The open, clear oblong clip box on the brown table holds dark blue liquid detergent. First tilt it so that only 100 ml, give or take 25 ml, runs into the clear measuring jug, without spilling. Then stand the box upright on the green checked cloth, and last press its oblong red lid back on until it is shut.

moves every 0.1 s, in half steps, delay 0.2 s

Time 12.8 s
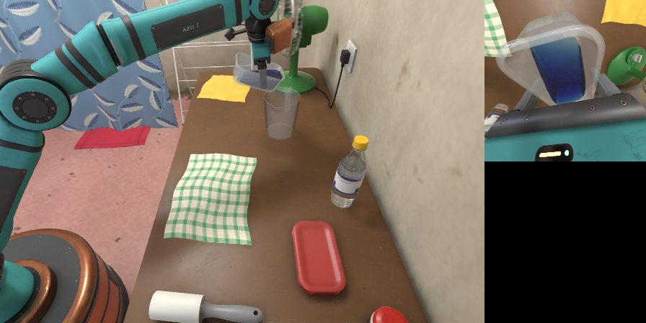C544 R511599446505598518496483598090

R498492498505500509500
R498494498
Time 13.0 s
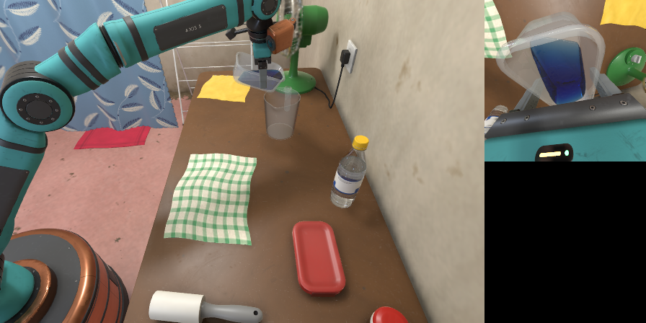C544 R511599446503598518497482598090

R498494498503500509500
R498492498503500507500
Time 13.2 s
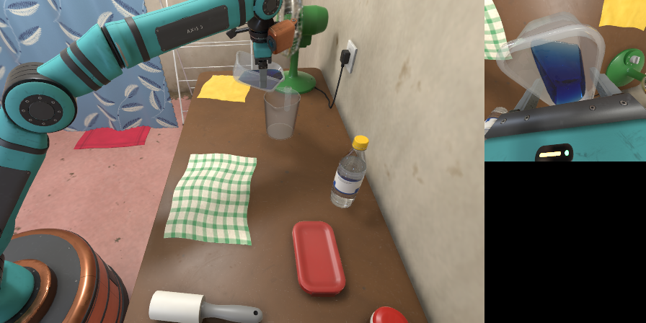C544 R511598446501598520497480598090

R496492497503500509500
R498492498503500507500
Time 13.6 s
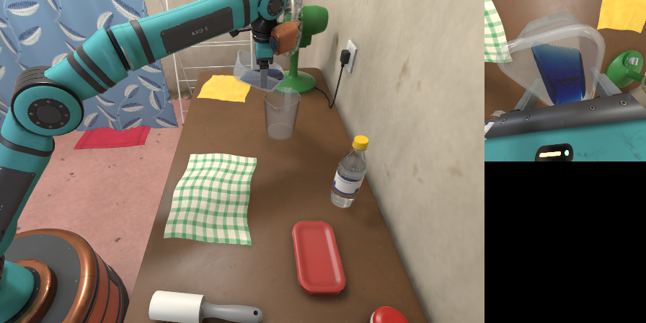C544 R511598446496598521498479598090

R498494498503500509500
R496492497503500507500
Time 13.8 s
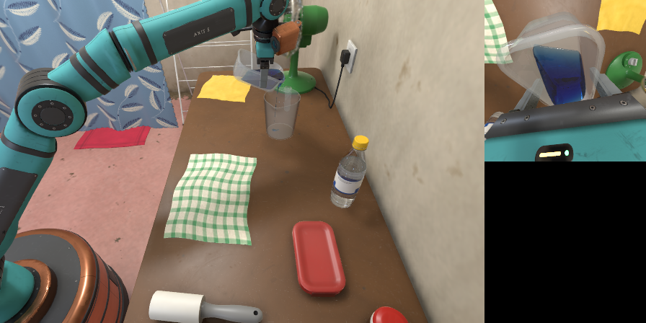C544 R511598446494597522499478598090

R498492498503500507500
R496494497505500509500
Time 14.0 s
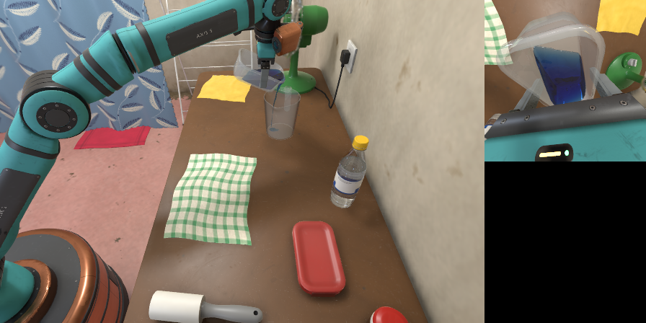C544 R511598446492597522499477597090

R498494498505500509500
R498494498503500509500
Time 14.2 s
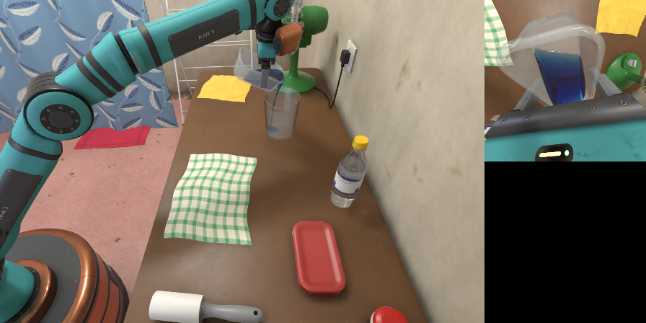C544 R511598446490597523500477597090

R498494498503500509500
R498492498503500507500
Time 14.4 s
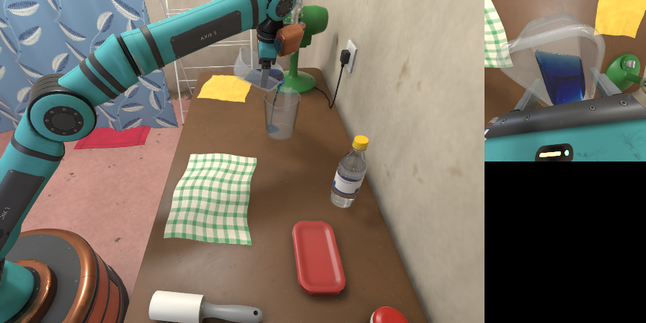C544 R511597446488596524500475597090

R499492496503500507500
R498494498503500507500
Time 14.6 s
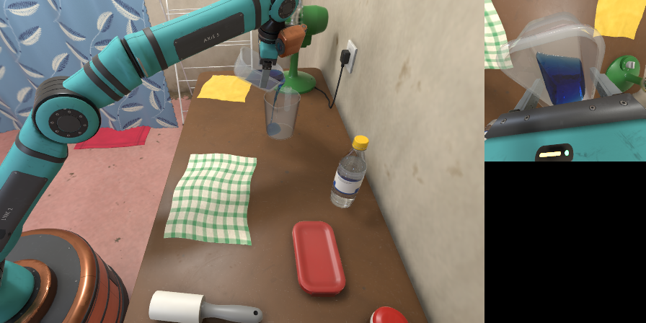C544 R511597446485596525501475597090

R498494498
R498496498501500504500
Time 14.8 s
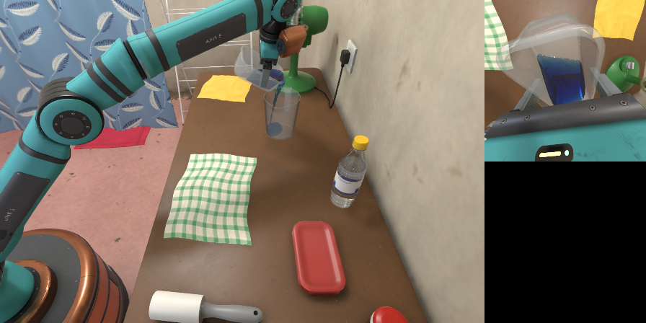C544 R511597446484595526501474597090

hold
hold
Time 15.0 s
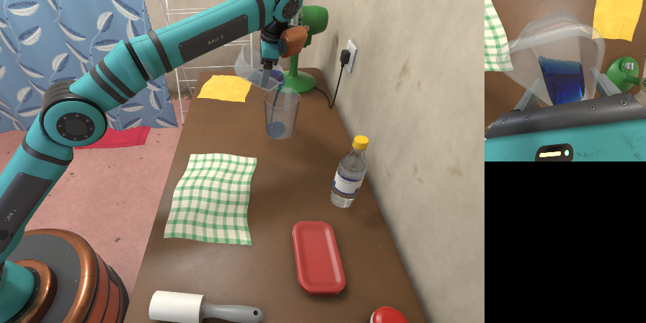C544 R511597446482595526502473596090

hold
hold
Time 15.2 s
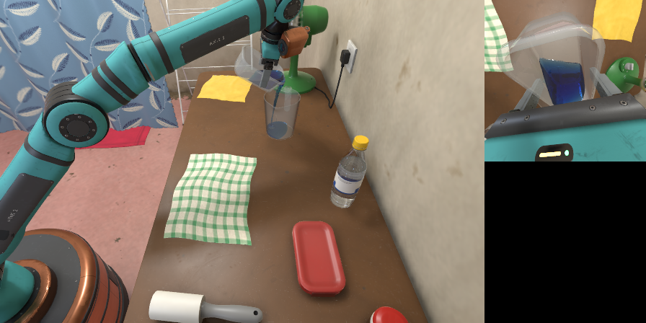C544 R511597446481595527502473596090

hold
hold
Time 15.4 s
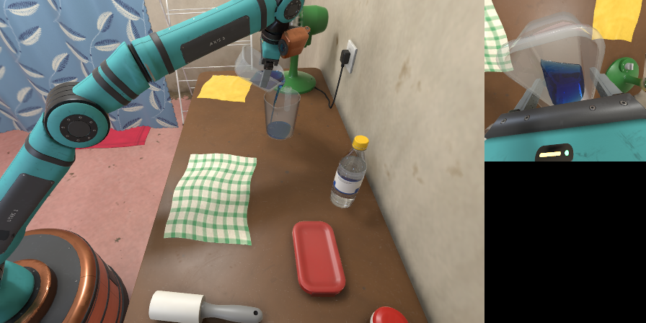C544 R512597446481594527502473596090

hold
hold
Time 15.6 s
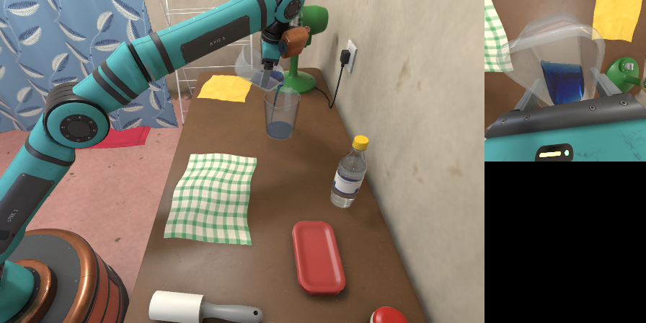C544 R512597446481594527502473596090

hold
hold
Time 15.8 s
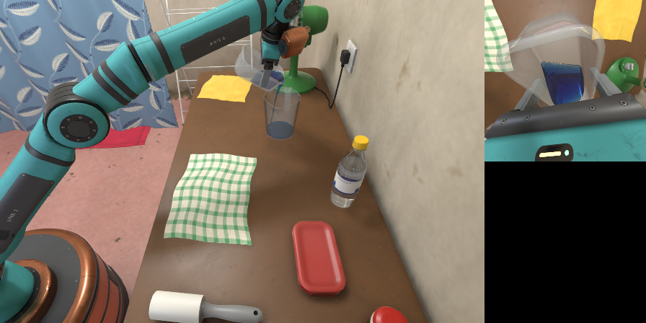C544 R512597446481594527502473596090

hold
R496496497500500498500
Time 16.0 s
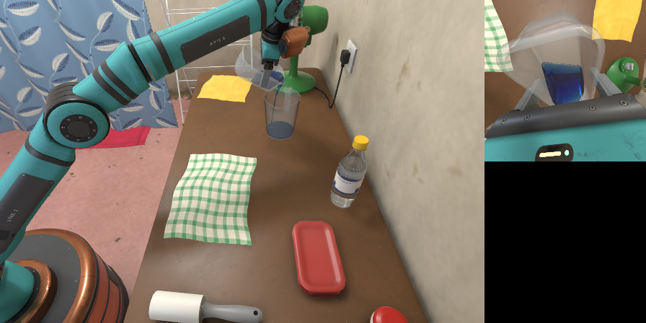C544 R512597446481594527502473596090

R496496497499500494500
R496498499496500489500
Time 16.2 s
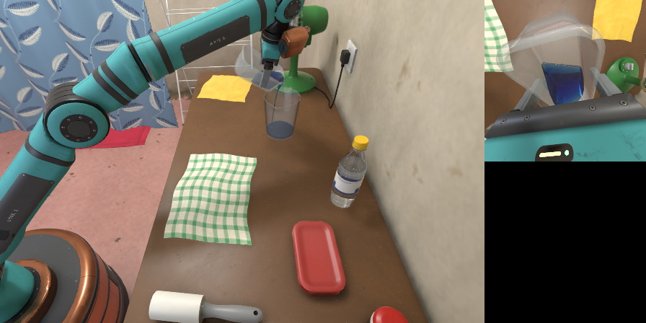C544 R512597446481594527502473596090

R496498499494500483500
R496502499491500476500
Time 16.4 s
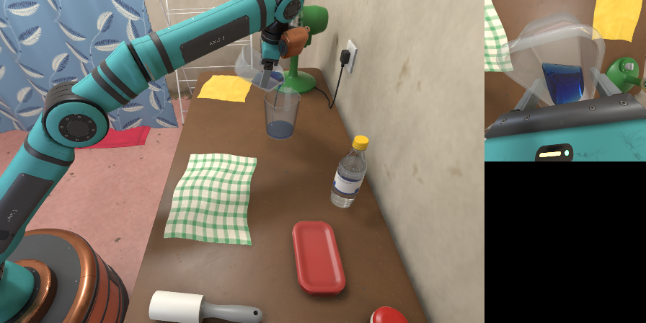C544 R511597446482595527502473596090

R496504497490500470500
R494504497487500466500
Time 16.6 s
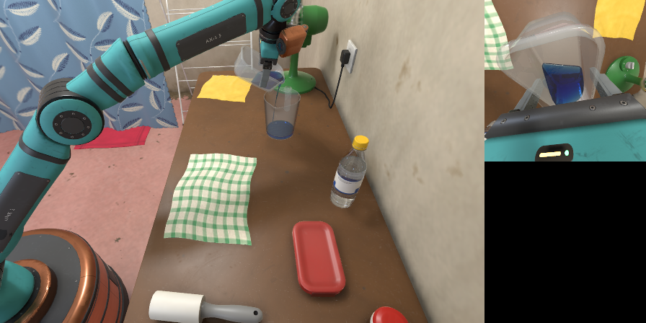C544 R511597446485596525501475597090

R496506497487498464500
R498508498487498464500
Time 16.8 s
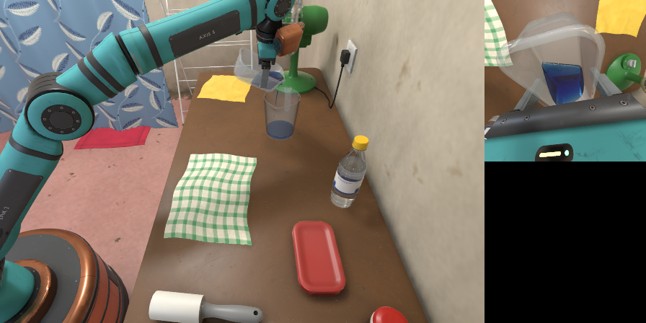C544 R511598446492597523499477597090

R501508496487500464500
R501508496487500464500
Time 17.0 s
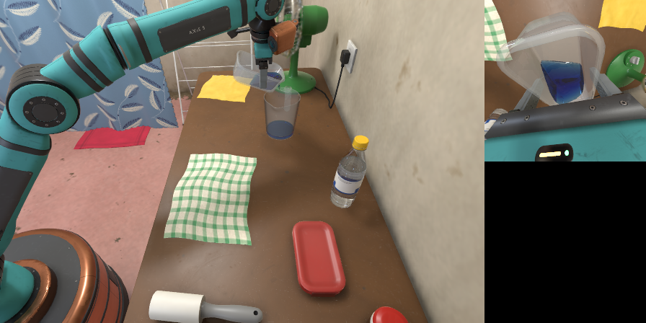C544 R511599446502598519497481598090

R503508496487500464500
R503510496487500464500
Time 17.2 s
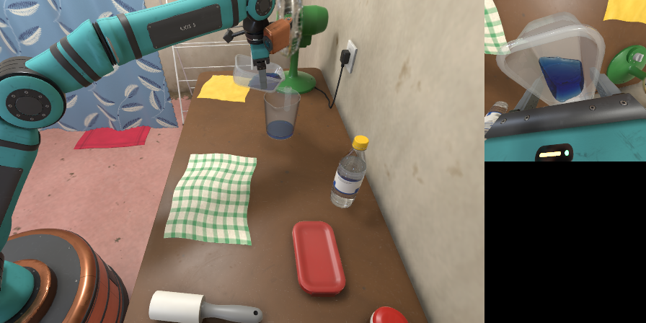C544 R511600446511598515495485599090

R505510497487500464500
R505510497489500468500
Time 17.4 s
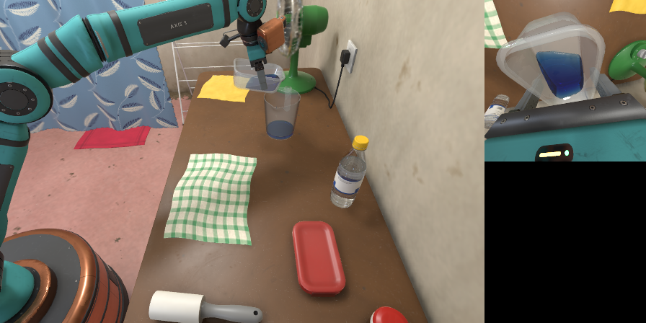C544 R512601446521597512493489599090

R505506495490500472500
R503504496493500481500
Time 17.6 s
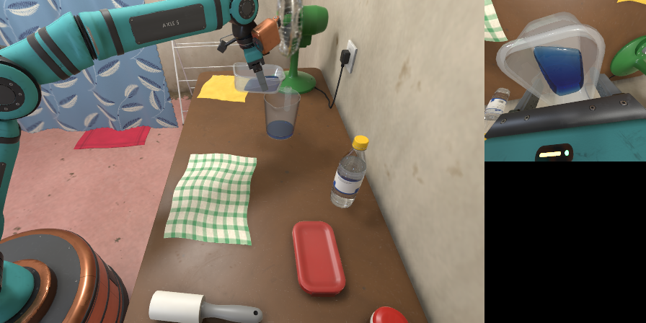C544 R512602446531595508493494600090

R500502498496500487500
hold
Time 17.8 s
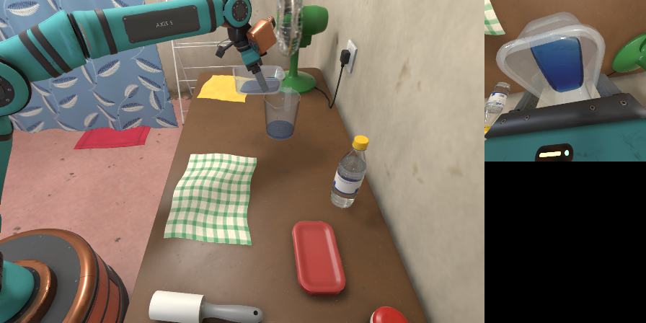C544 R513603445539592506492497600090

hold
hold
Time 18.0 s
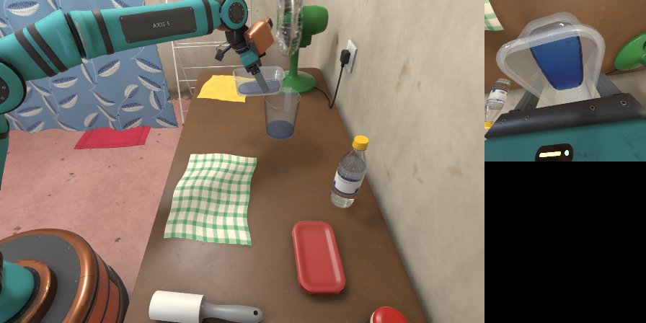C544 R513604445543590504492499600090

hold
hold
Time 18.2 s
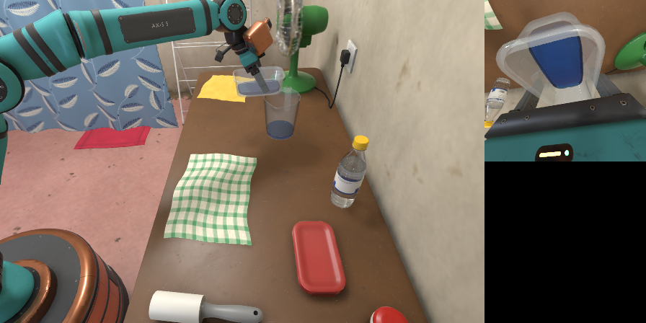C544 R513604445544590504492500600090

hold
hold
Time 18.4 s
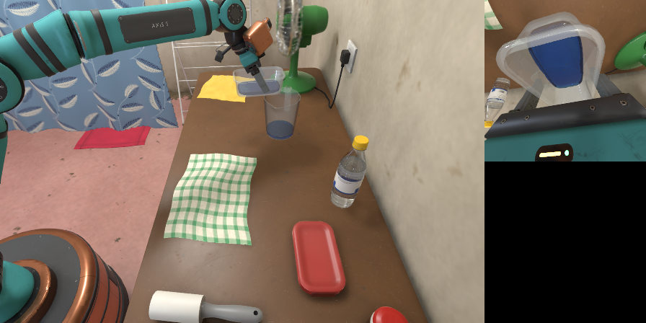C544 R513604445544590504492500600090

hold
hold
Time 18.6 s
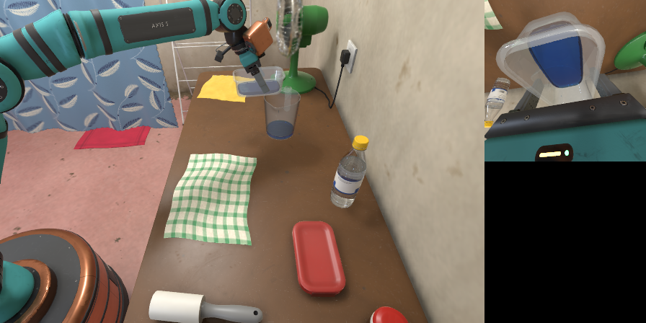C544 R513604445544590504492500600090

hold
hold
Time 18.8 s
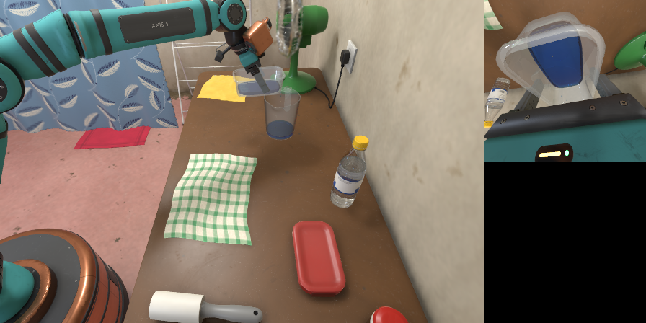C544 R513604445544590504492500600090

hold
hold
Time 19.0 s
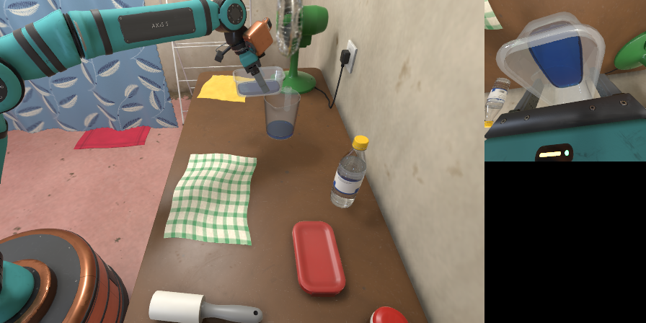C544 R513604445544590504492500600090

hold
hold
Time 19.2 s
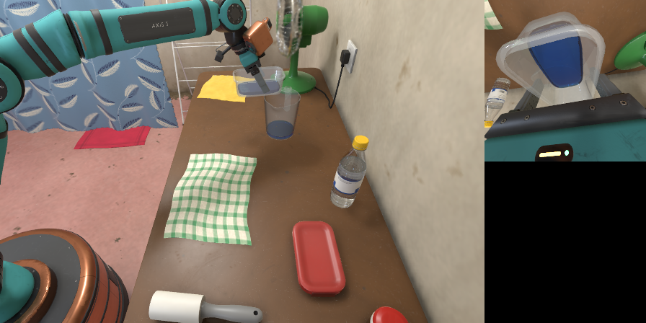C544 R513604445544590504492500600090

hold
R495492491
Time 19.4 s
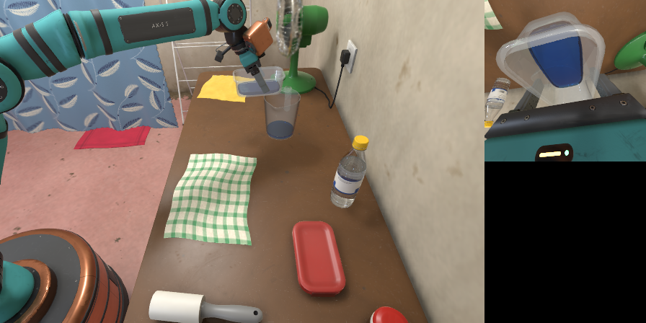C544 R513604445544590504492500600090

R491490480500504500500
R481484463500508500500
